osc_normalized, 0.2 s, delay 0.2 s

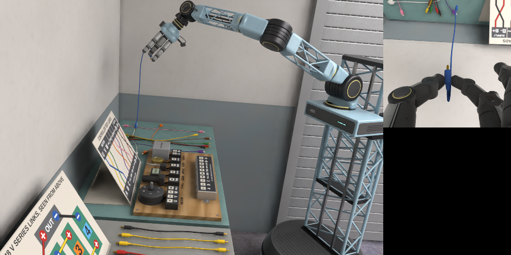R 928 -466 1351, 60 -25 -76, 39 92 0, 7, tips 0 -15 176, 30 92 177, 0 15 178, -30 93 177. Base. Camera 1521 1371 1612, -40 -86 -32, -92 39 8

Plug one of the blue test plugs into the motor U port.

[-0.144, 0.085, 0.002, 0.031, 0.058, 0.000, 1.00, 0.000, 0.000, 0.000, 0.000, 0.007, -0.003, 0.000, -0.006, -0.005, 0.000, 0.000, 0.000, 0.000, 0.000, 0.000]
